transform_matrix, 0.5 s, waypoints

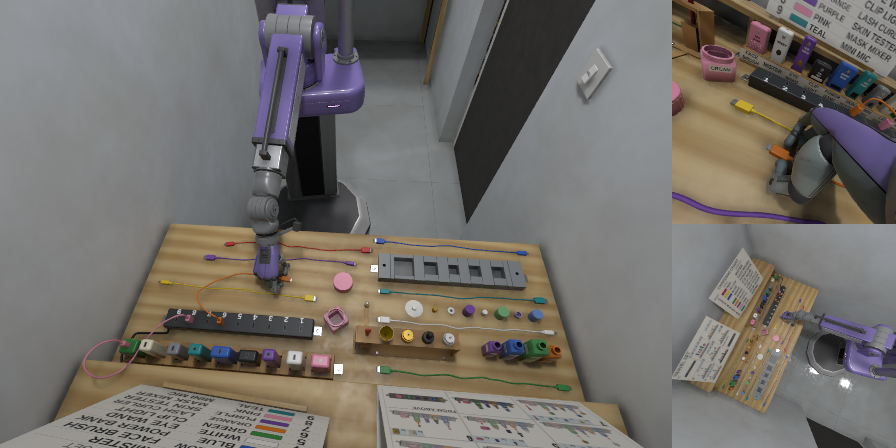R 648 -86 -4, 8 23 -97, 95 -30 0, 8, tips 18 28 104, 18 66 105, 6 36 87, -8 31 79, -18 32 71. Base. Camera 1054 48 891, -55 3 -83, 9 100 -2
matrix: 0.295 0.953 0.076 0.648 0.924 -0.304 0.231 -0.086 0.243 0.002 -0.970 -0.004; gripper: 0.008; thumb: 0.018 0.028 0.104; index: 0.018 0.066 0.105; middle: 0.006 0.036 0.087; ring: -0.008 0.031 0.079; little: -0.018 0.032 0.071
base: 0.000 0.000 0.000

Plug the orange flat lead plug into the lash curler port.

matrix: 0.295 0.953 0.075 0.647 0.924 -0.304 0.231 -0.086 0.242 0.001 -0.970 -0.005; gripper: 0.000; thumb: 0.018 0.033 0.104; index: 0.019 0.060 0.104; middle: 0.006 0.036 0.086; ring: -0.008 0.031 0.078
